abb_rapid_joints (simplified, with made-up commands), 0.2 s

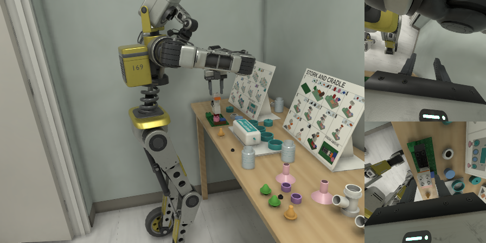R joints 75 9 -85 103 -104 96 15, 344 39 170, 0 0 -100, 98 -21 0, 46. L joints 159 27 -136 138 -25 88 -116, 156 204 352, -49 38 -78, 9 92 39, 46. Torso joints 454. Base. Camera -241 -1232 552, 27 89 -36, 94 -32 -9
T_ROB_R: MoveAbsJ [75.3,9.1,-84.9,103.1,-103.6,95.6,14.6], v10, fine, tool0;
T_ROB_R: g_MoveTo 46.3;
T_ROB_L: MoveAbsJ [158.9,27.0,-135.6,138.2,-24.6,87.7,-116.1], v10, fine, tool0;
T_ROB_L: g_MoveTo 45.7;
Set_torso [453.8];
Set_base [0.0,0.0,0.0];

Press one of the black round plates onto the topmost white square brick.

T_ROB_R: MoveAbsJ [80.6,8.9,-81.4,102.1,-97.7,98.6,13.8], v300, fine, tool0;
T_ROB_L: MoveAbsJ [158.8,26.9,-135.7,138.2,-24.7,87.5,-116.0], v10, fine, tool0;
